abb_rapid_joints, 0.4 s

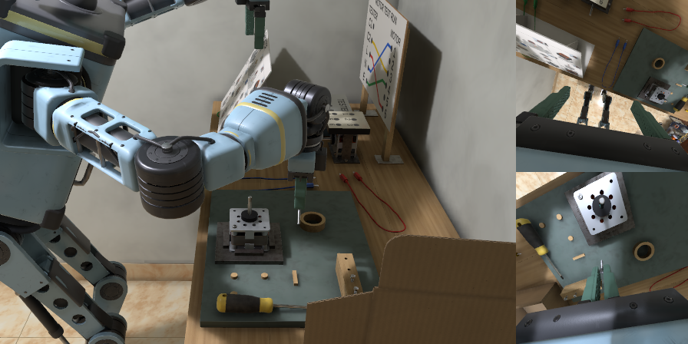R joints 105 59 -76 100 86 -97 -121, 507 -345 155, 1 0 -100, 31 95 0, 8. L joints 129 13 -71 80 -77 115 -108, 482 46 375, 0 0 -100, 0 -100 0, 110. Torso joints 435. Base. Camera 232 -1248 734, 18 86 -48, 98 -19 3
T_ROB_R: MoveAbsJ [104.8,58.5,-75.9,99.8,86.0,-96.7,-121.3], vmax, fine, tool0;
T_ROB_R: g_MoveTo 7.8;
T_ROB_L: MoveAbsJ [129.4,13.3,-70.7,80.2,-77.4,114.6,-107.6], vmax, fine, tool0;
T_ROB_L: g_MoveTo 110.0;
Set_torso [434.7];
Set_base [0.0,0.0,0.0];

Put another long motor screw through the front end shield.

T_ROB_R: MoveAbsJ [103.2,56.7,-76.1,113.4,87.2,-96.5,-142.8], vmax, fine, tool0;
T_ROB_R: g_MoveTo 0.0;
T_ROB_L: MoveAbsJ [129.1,13.4,-70.9,80.4,-77.5,114.4,-107.6], vmax, fine, tool0;
Set_torso [436.5];
